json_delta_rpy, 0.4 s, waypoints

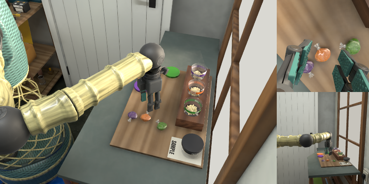R 617 -598 906, 2 0 -100, 0 -100 0, 50. Camera 301 -1176 1631, 29 64 -71, 91 -41 1

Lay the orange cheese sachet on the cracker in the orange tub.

{"arm": {"position": {"x": -19.2, "y": -7.2, "z": -23.7}, "rotation": {"roll": 0.2, "pitch": 1.0, "yaw": -2.6}}}
